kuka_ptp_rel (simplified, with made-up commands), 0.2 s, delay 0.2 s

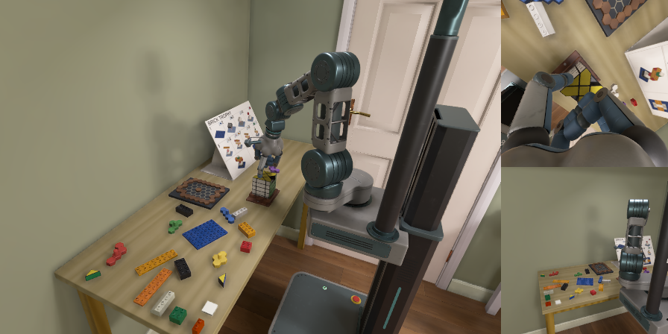R joints -64 99 -2 135 -1 33 50, 399 -33 145, 20 -12 -97, 7 -99 13, 45, tips 0 -40 161, -23 0 97, 0 24 158, 14 0 132. Torso joints 575. Base. Camera 28 945 701, 36 -81 -47, -91 -42 4

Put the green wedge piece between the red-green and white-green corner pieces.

PTP_REL {A1 -2.20, A2 -6.09, A3 3.69, A4 -0.88, A5 2.95, A6 -0.71, A7 -7.12}
GRIP(30.4)
SET_thumb({thumb_x 0.0, thumb_y 0.4, thumb_z -1.1})
